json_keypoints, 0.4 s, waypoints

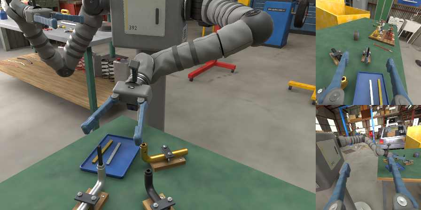R 304 -228 1171, 16 98 -7, 99 -16 3, 124. L 687 107 984, 93 -6 -36, -6 -100 0, 124. Camera 1158 349 1326, -86 -23 -45, -27 96 2
{"right": {"points": [284.6, -345.8, 1179.0, 233.3, -216.0, 1169.0, 375.3, -239.5, 1172.6]}, "left": {"points": [575.1, 113.6, 1027.3, 682.4, 34.8, 984.2, 691.3, 178.5, 984.1]}}

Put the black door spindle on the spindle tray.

{"left": {"points": [607.7, 113.1, 1010.9, 717.8, 55.7, 967.8, 721.5, 162.7, 967.7]}}
